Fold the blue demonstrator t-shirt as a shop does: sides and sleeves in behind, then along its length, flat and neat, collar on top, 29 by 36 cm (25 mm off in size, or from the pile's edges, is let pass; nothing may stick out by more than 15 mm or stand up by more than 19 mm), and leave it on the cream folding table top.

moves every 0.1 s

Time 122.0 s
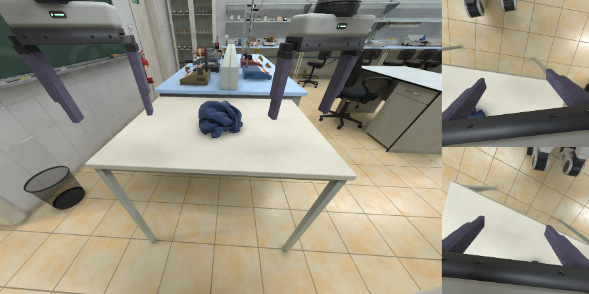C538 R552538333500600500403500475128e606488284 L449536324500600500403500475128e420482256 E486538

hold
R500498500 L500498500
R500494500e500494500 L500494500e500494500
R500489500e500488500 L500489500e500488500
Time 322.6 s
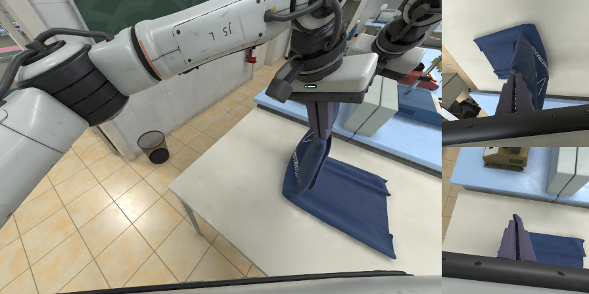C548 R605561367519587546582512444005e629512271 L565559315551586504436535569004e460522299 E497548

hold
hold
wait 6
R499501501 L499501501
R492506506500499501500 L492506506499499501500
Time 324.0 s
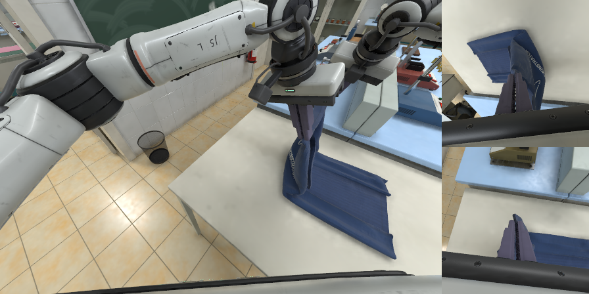C548 R598567372515587547582515445005e625513276 L558565321548587503433535566004e456525300 E497548

R482513514501498502500 L482515514498498502500
R482514514501499502500 L483515514498498502500
R482514513501499502500 L484514513498498502500
R483514513501499502500 L483514513498498502500
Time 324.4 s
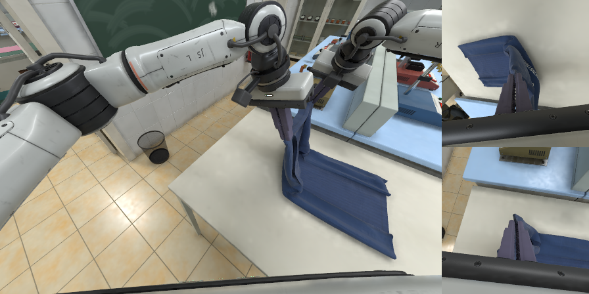C548 R590573378512587548583518447005e621514282 L551572327546589502430535563004e451529301 E497548

R483514514501498502500 L483515513498498503500
R483516513501498502500 L483517513499498503500
R484517512501499502500 L484517512500498502500
R484517512502499502500 L485517511500498502500
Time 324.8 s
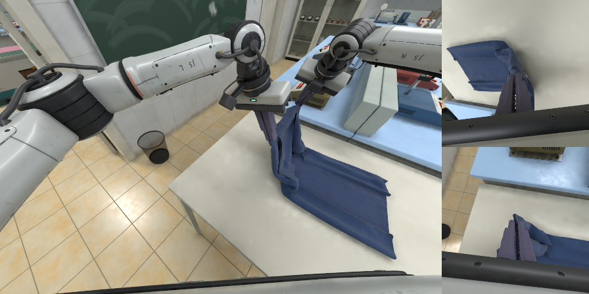C548 R582580384508587549583521449005e616517287 L543579332543590501428533560004e447532301 E497548

R485517513502499502500 L485517512499498503500
R485518512501499502500e489505510 L485518512499498503500
R484518512501499502500e488506511 L485518512499498502500
R484517512501499502500e489506509 L485518511499498502500
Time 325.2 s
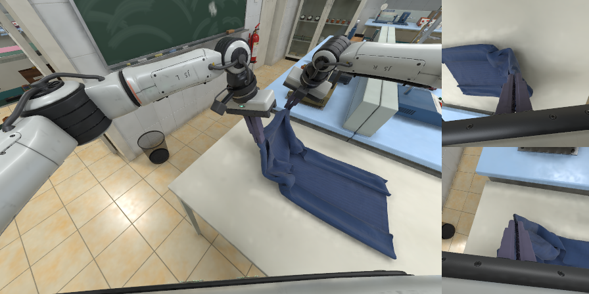C548 R575588389505586550584524451005e611520292 L537587337539592501425531558004e445535301 E497548

R485517512501499502500 L485518512500498503500
R485518512501499502500 L486518512500498503500
R485518512502499502500 L486518511499498502500
R485517512502499502500 L485518511499498502500
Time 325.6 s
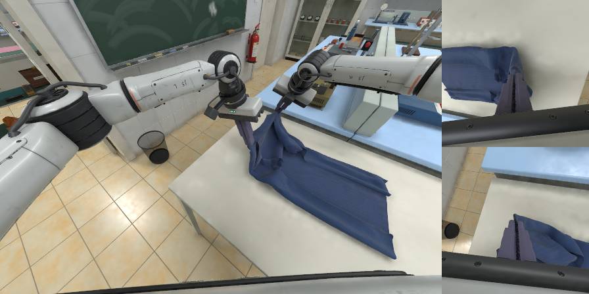C548 R569596395502586552583527452005e606524297 L530595342536593501422529555004e443538301 E497548

R485517512501499502500 L486518511500498502500
R486517511501499502500 L486518511500498503500
R487517511502499502500 L487517511
R487517511502499501500 L487517510500499502500
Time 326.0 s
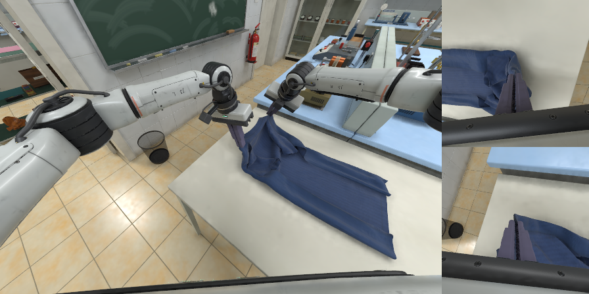C548 R562603399498585553583530454005e600529300 L524603347533595501420527553004e442541301 E497548

R487518510502499501500 L487518510500498502500
R486517510502499502500 L487518510500498503500
R487517510502499502500 L487518510
R487517510501499502500 L488518510500498502500
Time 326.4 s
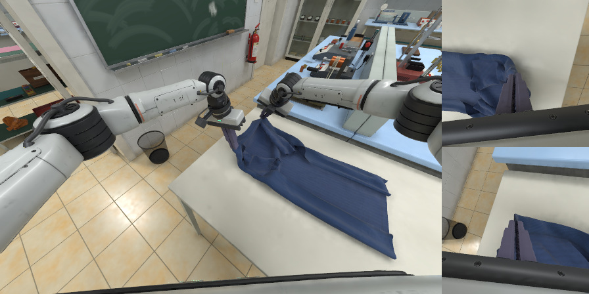C548 R556611404496584555583533456005e594535303 L518611352529596502418524552004e442544300 E497548

R487517511501499502500 L487518510500498502500
R487517511502499502500 L488517510500498503500
R487518510502499501500 L488517510
R488518510502499501500 L488518509500499502500
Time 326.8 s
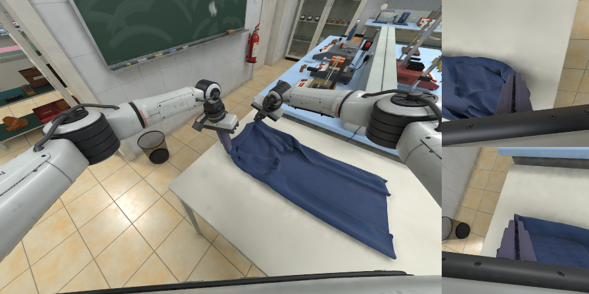C548 R551618408493583556583536457005e586541306 L514618355526596502416522549004e444547300 E497548

R488516509502499502500 L488517509501499502500
R493509506 L493510506501499502500
hold
R500500500
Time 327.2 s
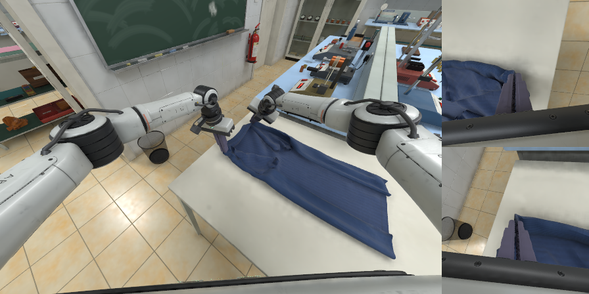C548 R547623411491581557583538459005e581546306 L510623358524597503415519548004e445549300 E497548

hold
hold
hold
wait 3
R496501504502499500500 L496502502500499499500
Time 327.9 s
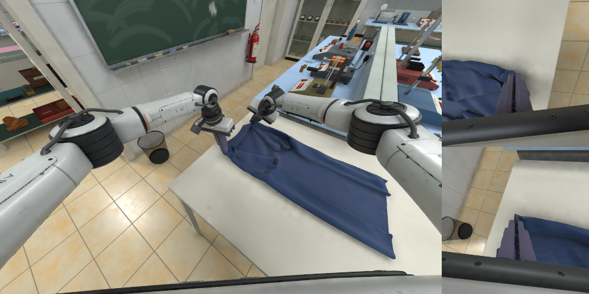C548 R547623411491582557583538459005e581546306 L510623358524597503415519548004e445549300 E497548

R492503507504498500500 L492504505
R491504508504499499500 L490506506500499499500
R493504508504499499500 L490506506
R493505507504499500500 L491506505501499500500
